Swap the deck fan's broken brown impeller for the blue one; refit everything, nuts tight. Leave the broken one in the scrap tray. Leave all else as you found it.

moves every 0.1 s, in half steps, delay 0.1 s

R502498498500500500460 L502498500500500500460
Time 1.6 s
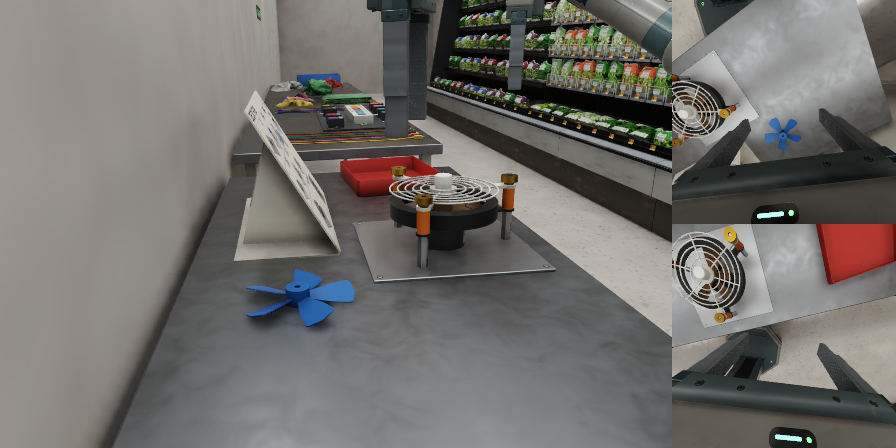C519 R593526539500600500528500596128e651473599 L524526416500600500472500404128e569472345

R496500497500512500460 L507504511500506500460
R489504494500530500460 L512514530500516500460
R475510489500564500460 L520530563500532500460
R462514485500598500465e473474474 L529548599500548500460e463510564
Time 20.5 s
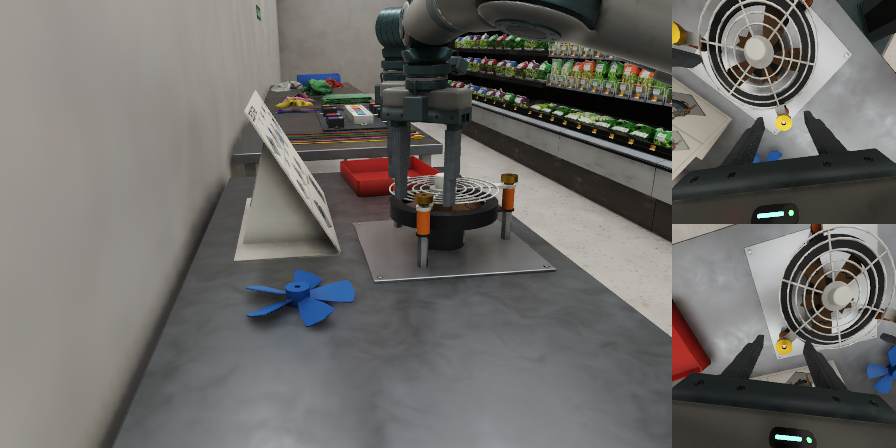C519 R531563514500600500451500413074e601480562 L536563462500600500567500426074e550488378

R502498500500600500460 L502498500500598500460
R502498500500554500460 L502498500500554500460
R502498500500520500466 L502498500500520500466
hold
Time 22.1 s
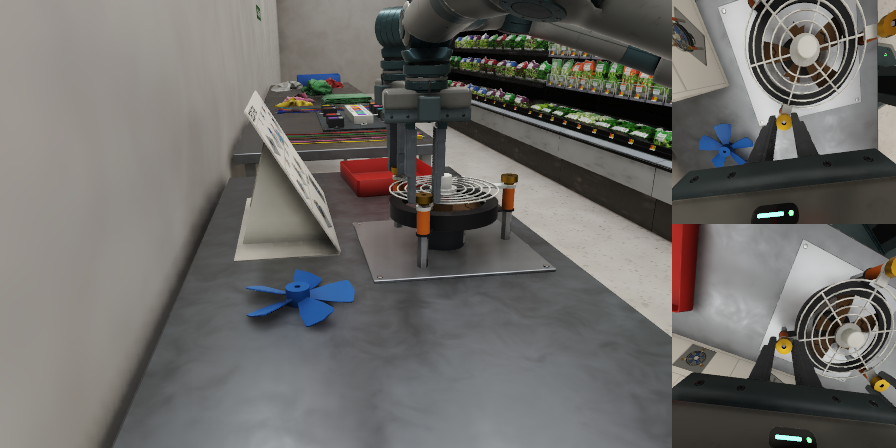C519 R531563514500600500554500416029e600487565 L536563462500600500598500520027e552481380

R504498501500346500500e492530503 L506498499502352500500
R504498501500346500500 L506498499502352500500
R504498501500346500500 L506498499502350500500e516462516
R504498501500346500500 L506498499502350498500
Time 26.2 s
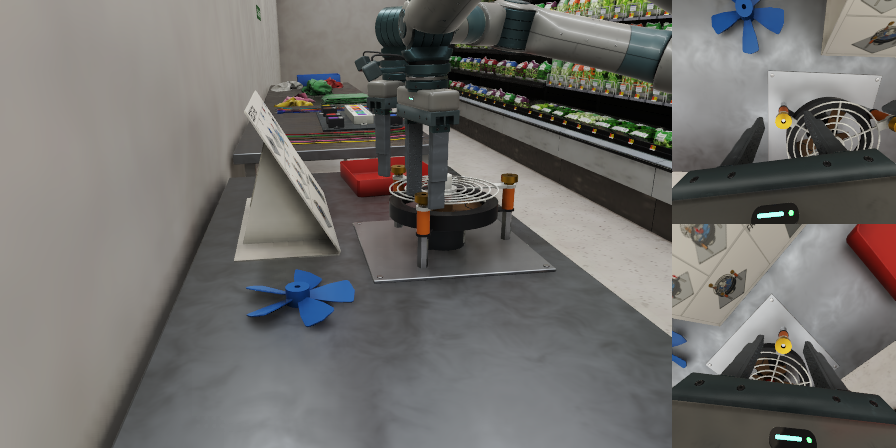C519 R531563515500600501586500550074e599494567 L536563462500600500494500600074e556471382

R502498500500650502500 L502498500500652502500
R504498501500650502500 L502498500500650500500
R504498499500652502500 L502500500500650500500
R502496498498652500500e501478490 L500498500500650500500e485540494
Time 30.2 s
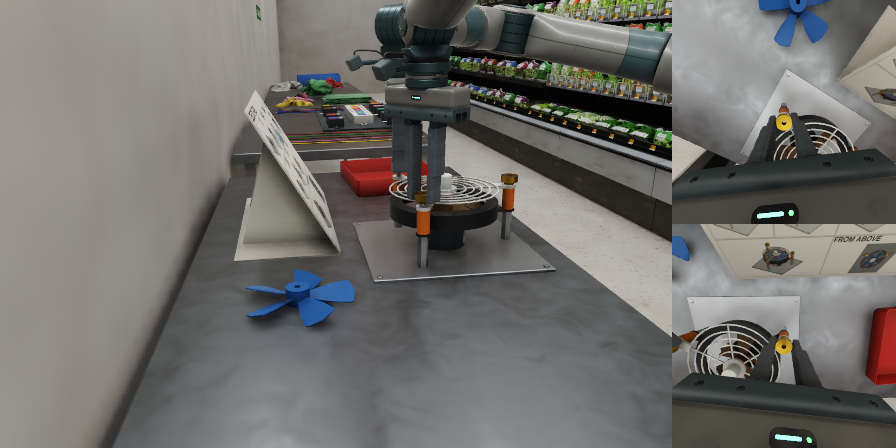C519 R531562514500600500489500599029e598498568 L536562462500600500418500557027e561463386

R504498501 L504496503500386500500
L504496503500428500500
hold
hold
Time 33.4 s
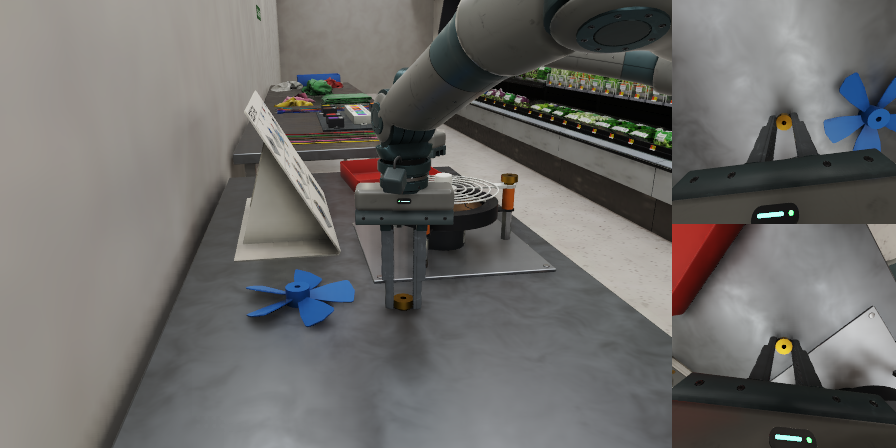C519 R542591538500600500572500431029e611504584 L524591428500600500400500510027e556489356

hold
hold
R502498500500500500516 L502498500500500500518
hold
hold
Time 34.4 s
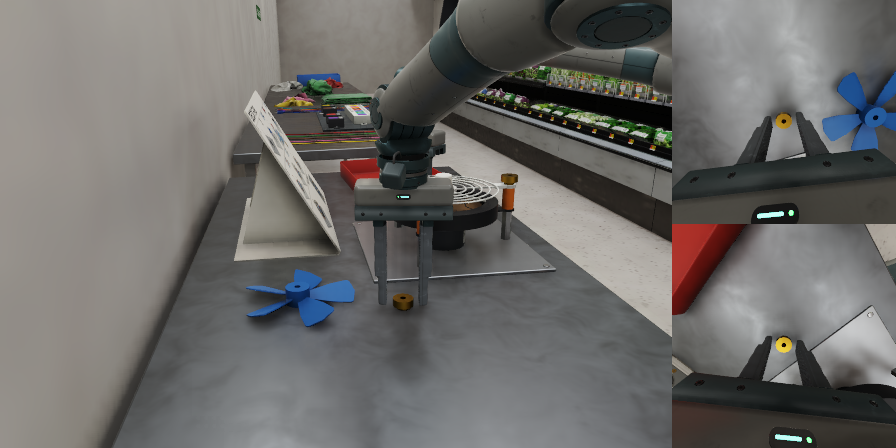C519 R542587538500600500571500429045e611502584 L524588428500600500401500511045e556487356

R536384458500566500500e514418488 L515414526500566500503
R548380442500592500500e517402480 L519418539500594500500
R558390431500610500500e516400474 L522430545498614500500
R560408425500620500500e514412472 L522438547500622500500
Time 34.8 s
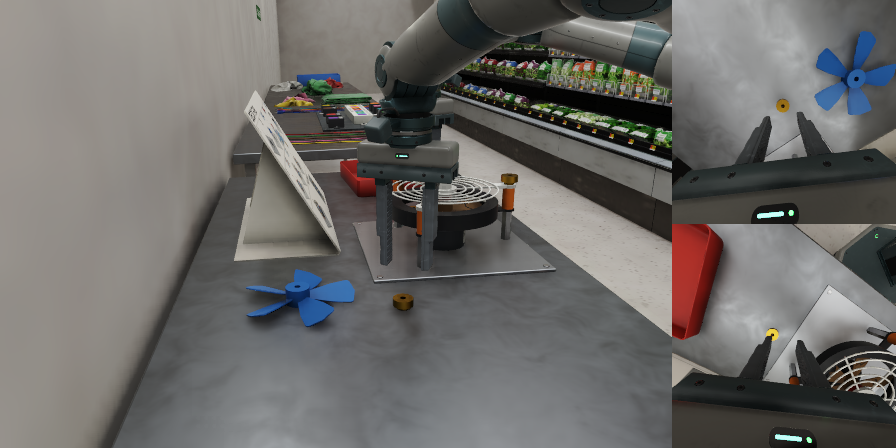C519 R548569530500600500533500406045e614487582 L526575433500600500416500554048e557483357

R563424424500624500500e512418467 L522442549500626500500
R563444424498624500500e514404453 L524444550500626500500
R565460422498624500500e516392440 L524444550500626500500
R565470422498626500500e515394433 L524446550500626500500
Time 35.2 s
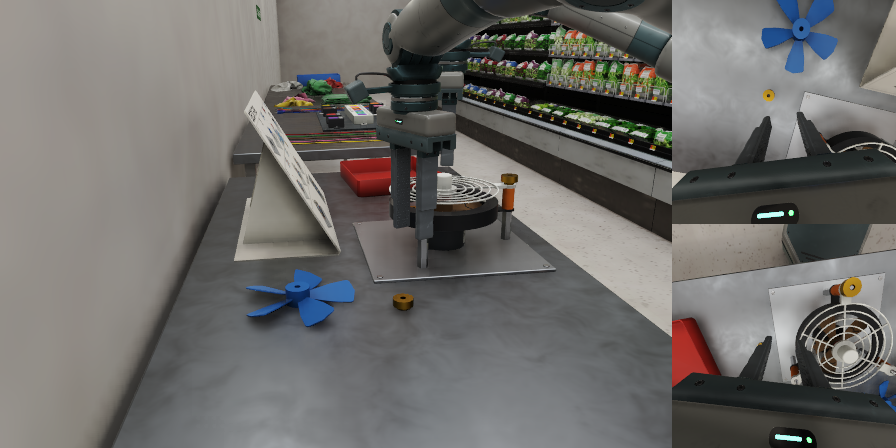C519 R558558517499600500465500406045e618471576 L530565441500600500472500596048e556481362

R567476422498628498500e513404431 L524448550500626500500
R567476422498630498500e513414429 L524452550500628500500
R567478420498632498500 L524460550500626500500
R567480418500632500500 L522466547500620500500
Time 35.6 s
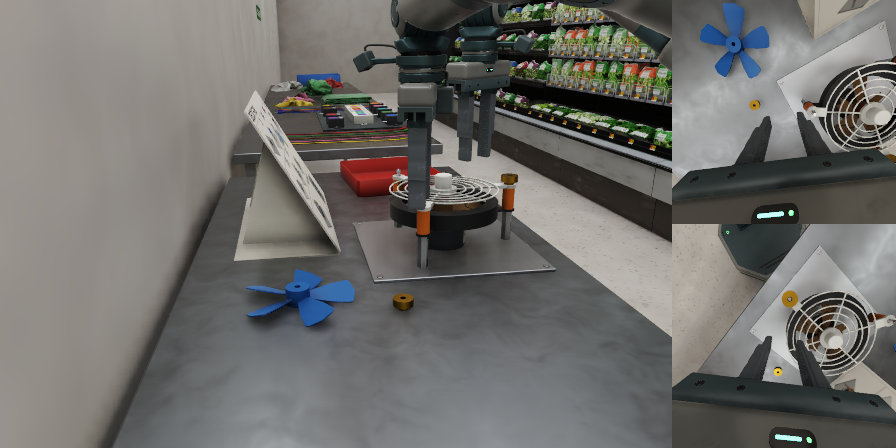C519 R569555504500600500411500454045e621455564 L533558450500600500542500591048e555481368

R562490426500622500500 L519474539500600500500e490504533
R555506435500606500500 L514480530500576500500
R538530455498574500500 L510488517500546500500
R524550475498544500500
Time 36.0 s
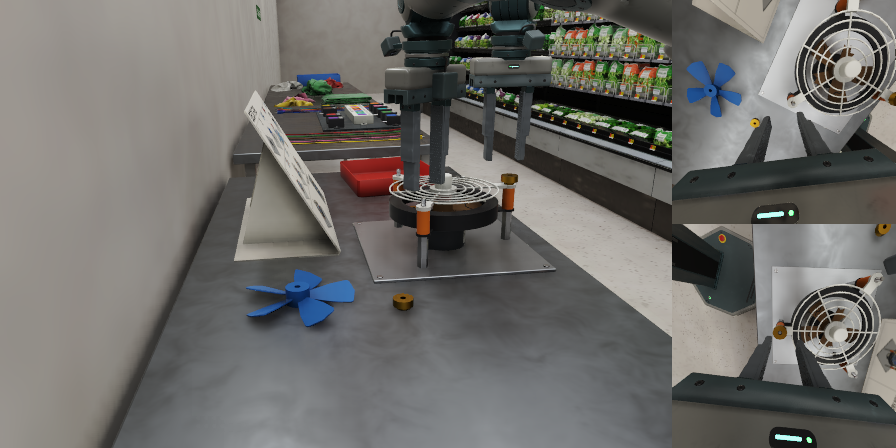C519 R578555493499600501401499514045e623443550 L535554455500600500580500560048e553481372

R509554491
R504544497
R504526501
R504510501500500500500
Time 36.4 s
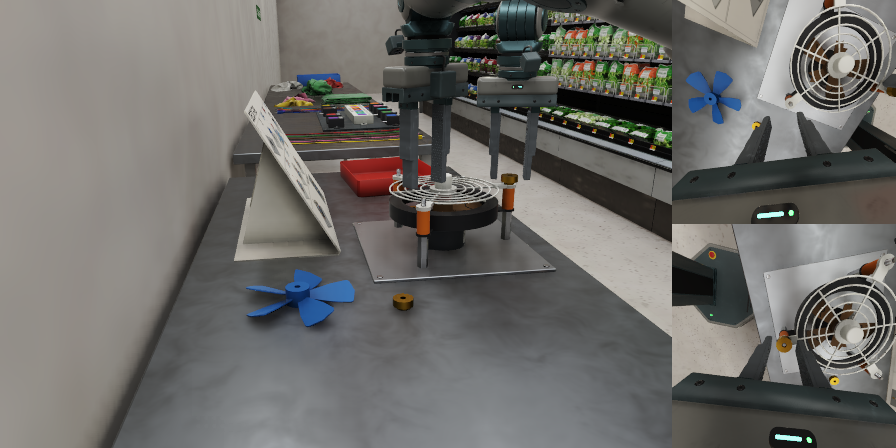C519 R579563492500600500403500522045e620444547 L535554456500600500582500557048e553481373

hold
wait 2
R502500500
R502500502
hold
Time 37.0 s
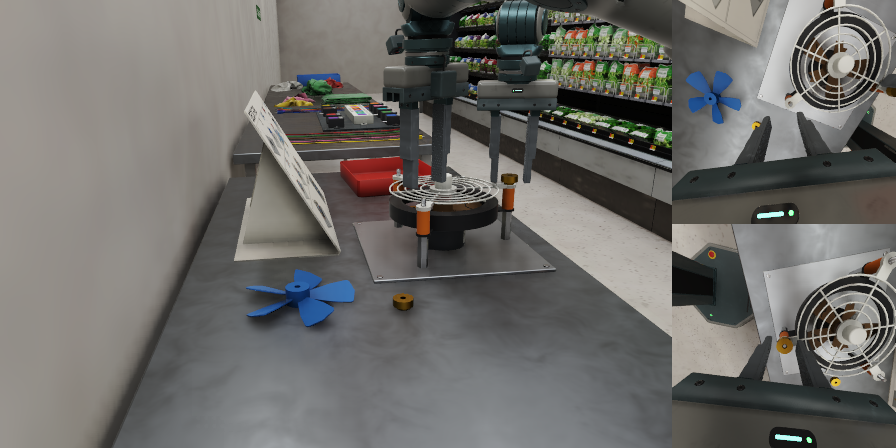C519 R579564492500600500402500522045e619444547 L535554455500600500582500558048e553481373

R502500502500500500460
R502500500500500500460
R502498500500500500463
hold
R504498501500492500500
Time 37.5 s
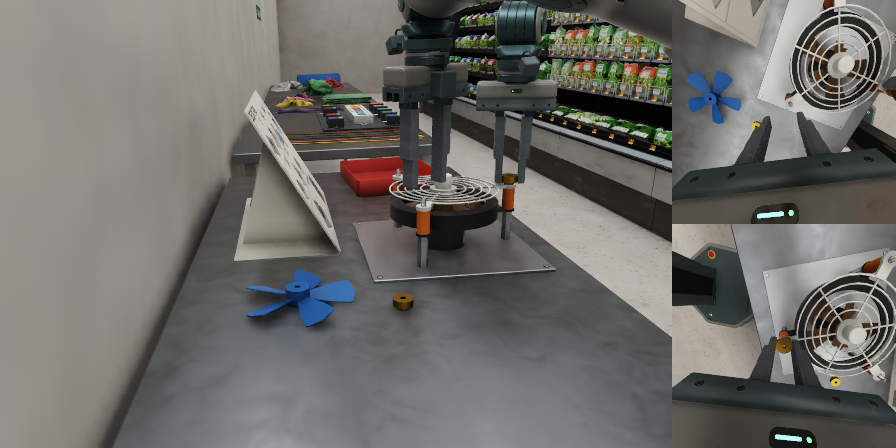C519 R579564492500600500403500522027e619445547 L535554455500600500582500558048e553481373

R504498501500450500500
R504498501500402500500
R504498501500366500500
R504498501500350500500
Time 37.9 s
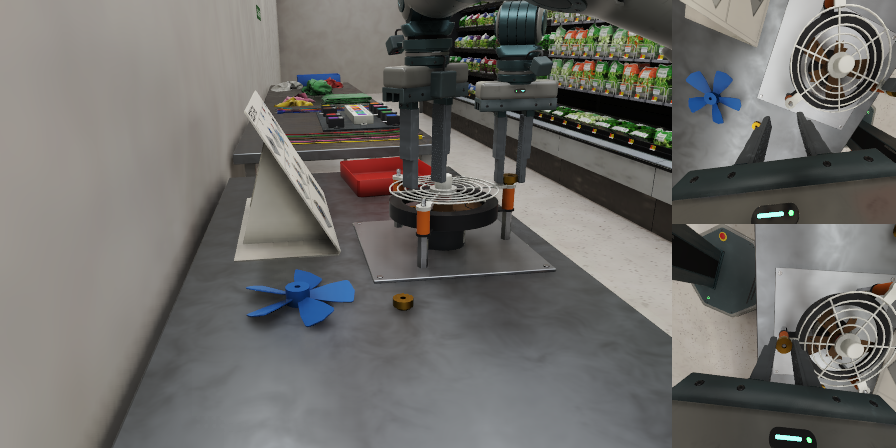C519 R579564492500600500402500481027e617449553 L535554455500600500582500558048e553481372

R504498501500344500500
R506498501500342498500e475568551
R506498501500342498500
R506498501500342498500
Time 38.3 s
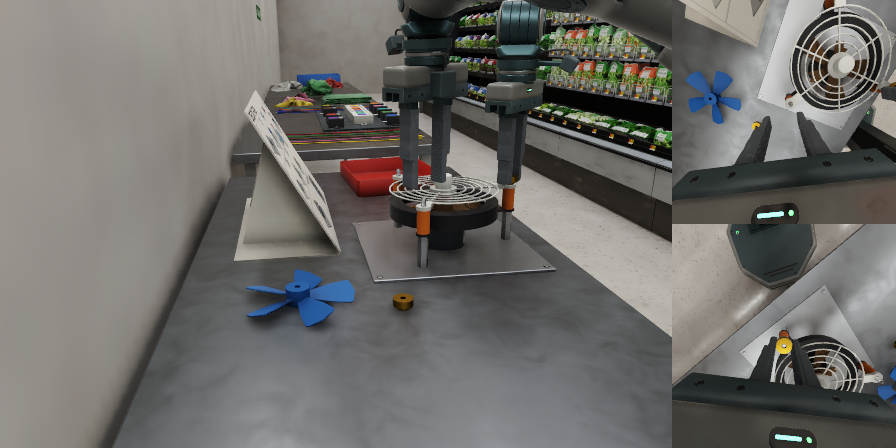C519 R579564492499600500452500412027e614460561 L535554455500600500582500558048e553481372

R506498501500342498500e479562536
R506498501500342498500
R506498501500342500500
R506498503500342500500e482556526
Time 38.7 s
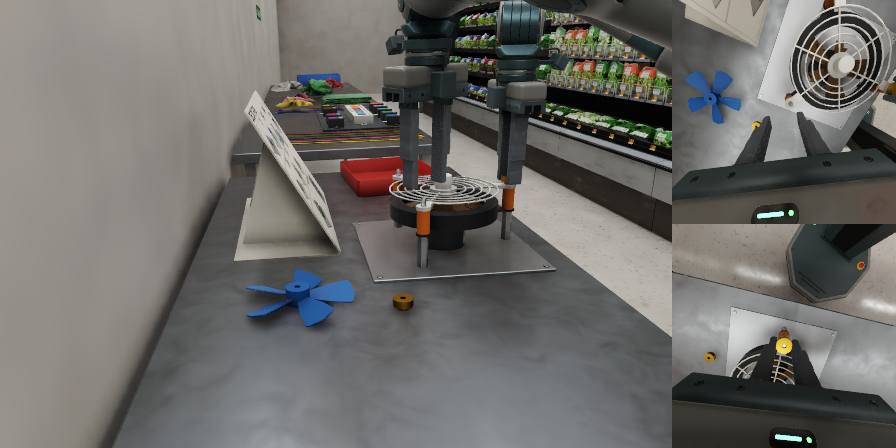C519 R579563492500600500538500408027e611469567 L535554455500600500582500558048e553481372

R506498503502340500500
R506498503502340500500
R506498503502342500500e486550516
R506498503502342500500
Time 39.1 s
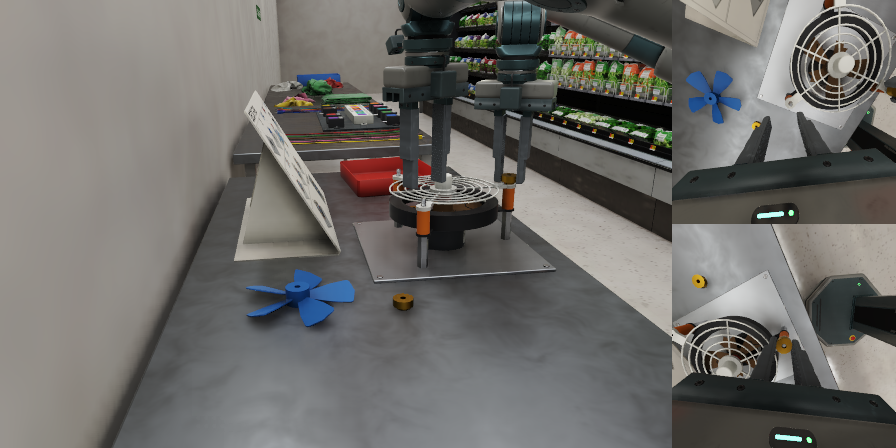C519 R579563492500600500596500472027e608477570 L535554455500600500582500558048e553481372

R506498503502344500500e488542513
R506498503502346500500
R504498503502348500500
R504498503502348500500e489542511
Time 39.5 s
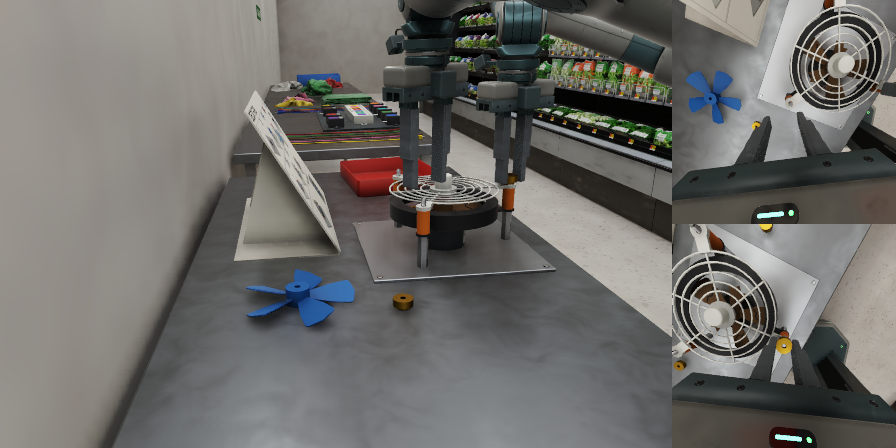C519 R579563492500600500583500555027e606484572 L535554455500600500582500558048e553481372

R504498503502348500500
R504498503502350500500e489538507
R504498503502350500500
R504498503502350500500e491536507
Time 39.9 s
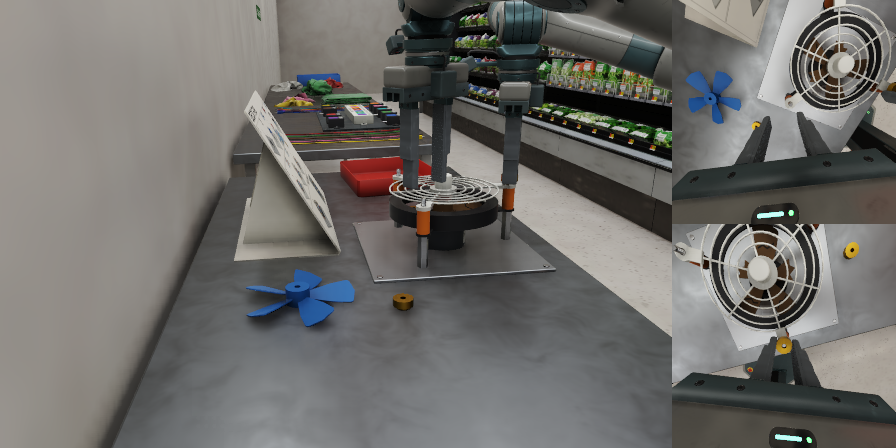C519 R579563492500600500513500599027e604491573 L535554455500600500582500558048e553481372

R504498503502350500500
R504498503502350500500e492534503
R504498503502376500500
R504498503502420500500
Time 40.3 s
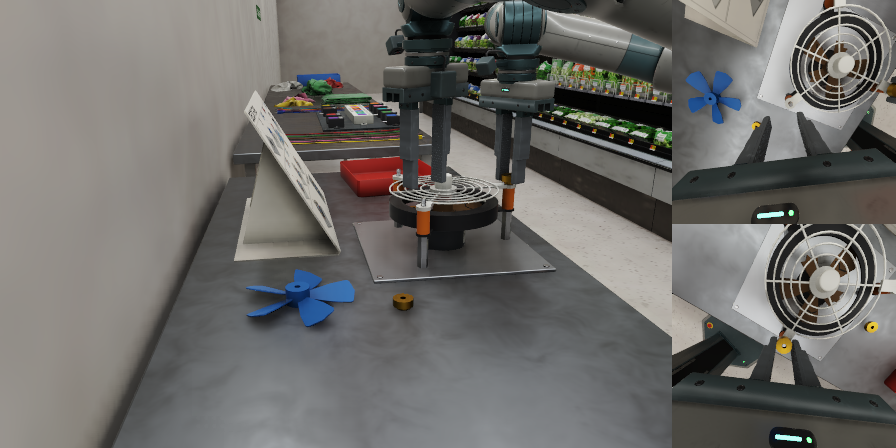C519 R579563492500600500436500577027e603496574 L535554455500600500582500558048e553481372

hold
hold
hold
hold
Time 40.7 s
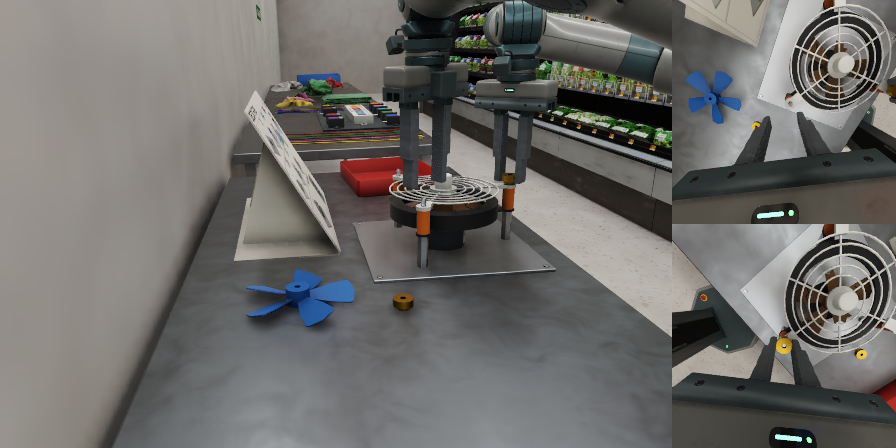C519 R579563492500600500424500565027e603497574 L535554455500600500582500558048e553481372

R504498501500500500513
hold
hold
hold
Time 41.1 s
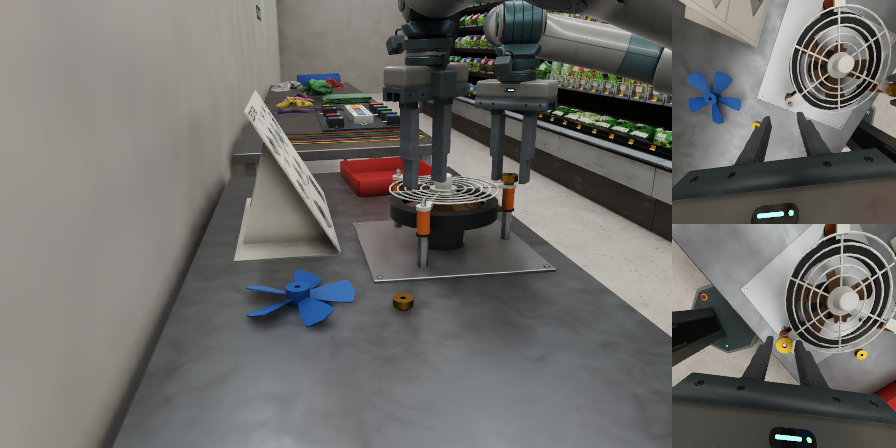C519 R580563492500600500424500565040e603497574 L535554456500600500582500558048e553481373

R500500500502508500534
R500500500502548500500
R502498500500594500500e504478497
R502498500500628502500
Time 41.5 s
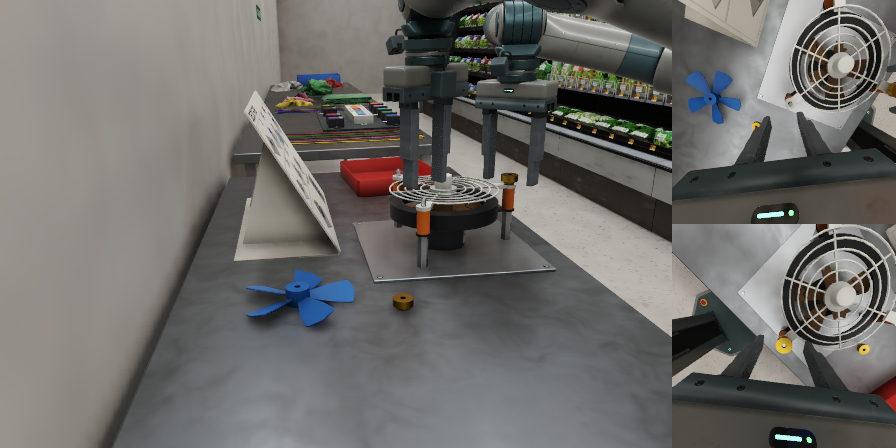C519 R579564492500600500440500580074e603496573 L535554456500600500582500558048e553481373

R502498500500644502500e510466499
R502498500500650500500
R502498498500650500500e509464495
R502498500500650500500
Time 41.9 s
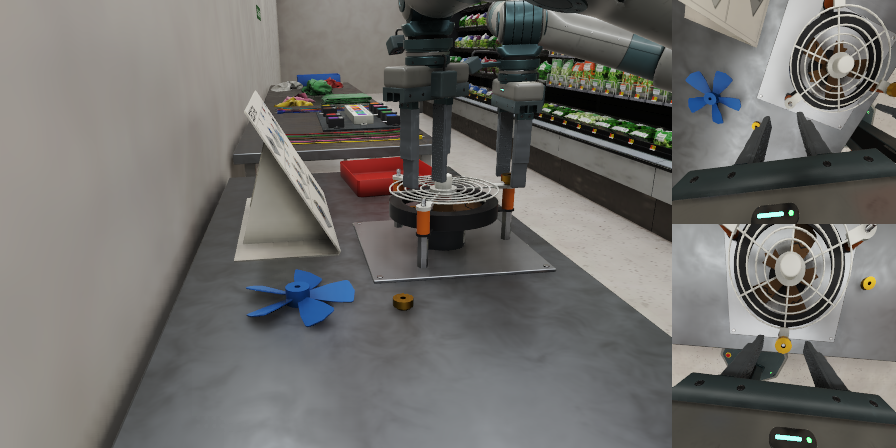C519 R579563493500600500518500598074e605490573 L535554455500600500582500558048e553481373

R502498498500650500500
R502498500500652502500e511464493
R502498500500652502500
R502498500500652502500e513460494
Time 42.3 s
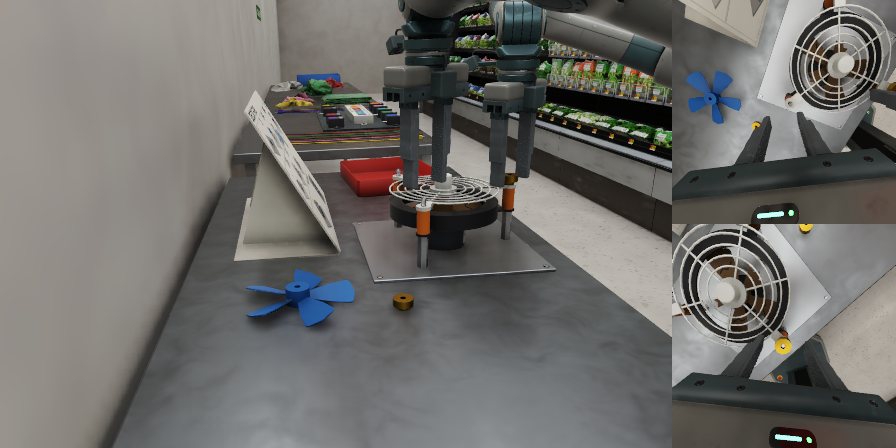C519 R579563493500600501586500550074e606484572 L535554455500600500582500558048e553481373

R502498498498650500500
R502498498498650500500e511460489
R502498500500650500500
R502498500500652500500
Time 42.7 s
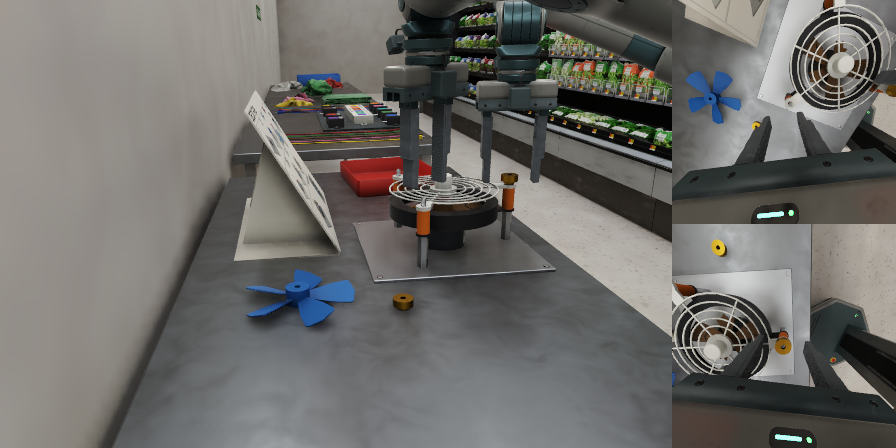C519 R579563492500600500595500468074e608477570 L535554456500600500582500558048e553481373

R502498500500652502500e514456484
R502498500500650502500
R502498500500650500500e513452476
R504498501500650500500
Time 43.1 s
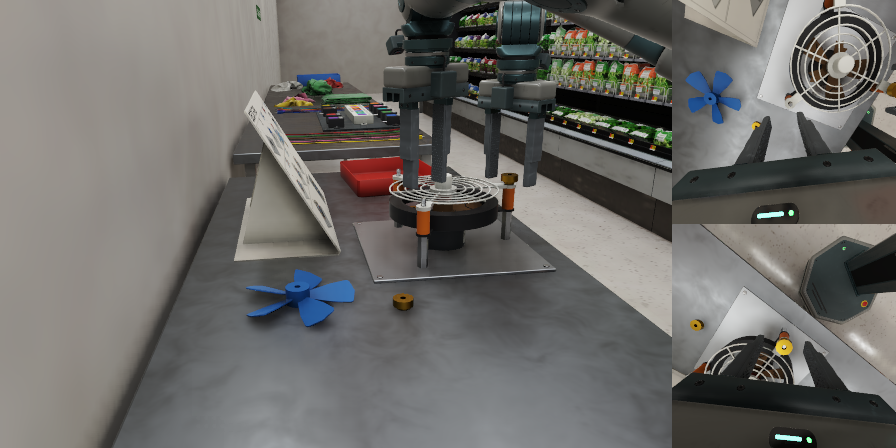C519 R579563492500600500538500407074e611469567 L535554455500600500582500558048e553481373

R502498500500652500500
R502498500500652500500e516450468
R502498500500642500460
R502496500500602500460
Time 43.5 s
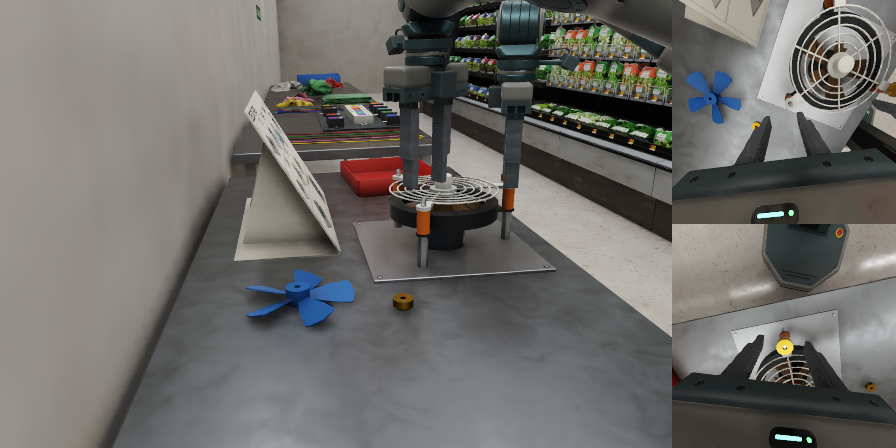C519 R579564492500600500455500411063e614461562 L535554455500600500582500558048e553481373

R502496500500558502460
R502498500500522500466
hold
hold
